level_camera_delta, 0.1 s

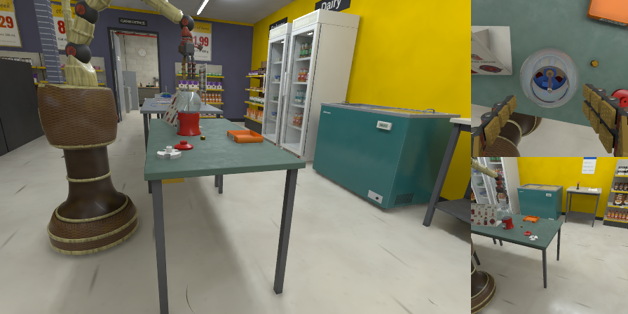R -281 -28 1461, 0 100 0, 54 0 -84, 100. Base. Camera 1050, 1 29 96, 100 -4 0

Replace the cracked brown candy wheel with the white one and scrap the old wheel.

R500502501 B500500500
